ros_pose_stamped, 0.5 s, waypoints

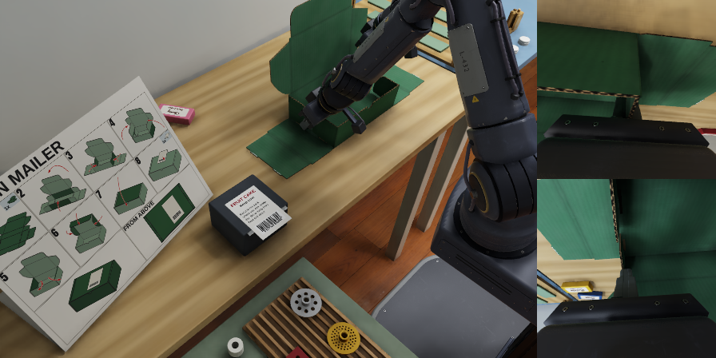R 577 -83 86, 43 1 -90, -1 100 0, 0. L 551 147 22, 52 0 -86, 0 100 0, 2. Base. Camera -30 830 808, 49 -46 -74, -69 -72 0
right_pose: {position: {x: 0.5770, y: -0.0832, z: 0.0860}, orientation: {x: -0.003, y: 0.975, z: 0.002, w: 0.222}}
right_gripper: {position: 0.0000}
left_pose: {position: {x: 0.5514, y: 0.1475, z: 0.0219}, orientation: {x: -0.001, y: 0.964, z: -0.001, w: 0.267}}
left_gripper: {position: 0.0024}
base: {forward: 0.0000, left: 0.0000, turn_left: 0.000}

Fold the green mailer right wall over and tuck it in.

right_pose: {position: {x: 0.5509, y: -0.1847, z: 0.1095}, orientation: {x: -0.003, y: 0.976, z: 0.001, w: 0.219}}
right_gripper: {position: 0.0577}
left_pose: {position: {x: 0.5511, y: 0.1484, z: 0.0187}, orientation: {x: -0.004, y: 0.963, z: -0.002, w: 0.268}}
left_gripper: {position: 0.0001}
base: {forward: -0.0001, left: -0.0002, turn_left: 0.000}
